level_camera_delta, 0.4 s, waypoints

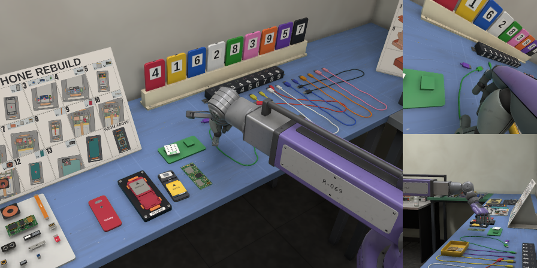R 70 796 966, 0 100 0, 6 0 100, 21, tips 17 20 105, 17 76 105, 6 36 87, -9 32 78, -18 32 70. Base. Camera 851, 2 63 78, 100 -3 0

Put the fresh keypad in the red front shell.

R449501492500560500499t500500500m500500499r500500500l500500501 B500500500
